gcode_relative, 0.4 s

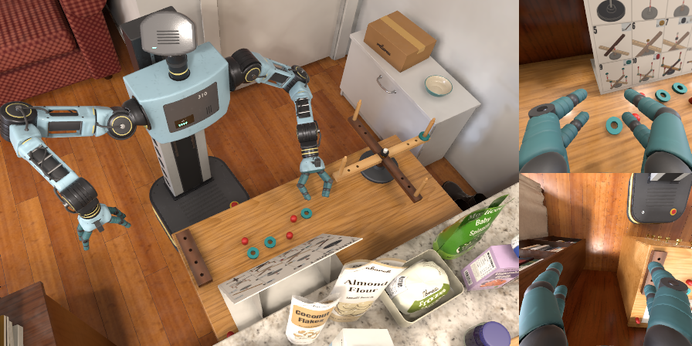R 322 -427 931, 0 0 -100, 0 100 0, 112, tips 19 -66 131, 19 66 131, -19 66 131, -19 -66 131. L 527 237 814, 77 -32 -56, -38 -92 0, 49, tips 19 33 131, 19 -32 131, -19 -32 131, -19 32 131. Base. Camera 1011 -355 2087, -44 31 -84, 56 83 2

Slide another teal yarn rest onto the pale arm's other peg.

T2 G91 G1 X-5.8 Y-12.3 Z-42.7 A-0.1 B0.3 C-3.3 S48.6
